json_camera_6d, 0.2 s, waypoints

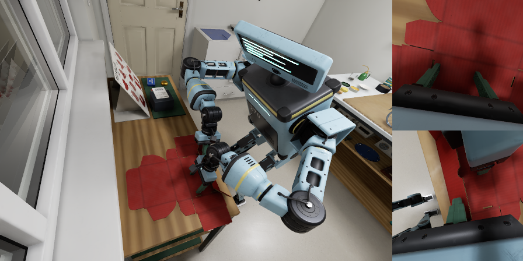R 41 118 864, -12 90 43, -92 6 -38, 0. L -2 227 793, -41 70 59, -31 -71 63, 80. Base. Camera 734, 16 -69 -71
{"right": {"position": [0.041, 0.118, 0.864], "rotation": [0.368, 0.439, -0.820, -0.922, 0.058, -0.383], "gripper": 0.000}, "left": {"position": [-0.002, 0.227, 0.793], "rotation": [-0.856, -0.073, -0.512, -0.314, -0.714, 0.626], "gripper": 0.080}, "base": [0.000, 0.000, 0.000]}

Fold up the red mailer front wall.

{"right": {"position": [0.070, 0.091, 0.855], "rotation": [0.361, 0.497, -0.789, -0.918, 0.043, -0.393], "gripper": 0.026}, "left": {"position": [-0.002, 0.234, 0.801], "rotation": [-0.863, -0.070, -0.501, -0.308, -0.713, 0.630], "gripper": 0.079}, "base": [0.000, 0.000, 0.000]}
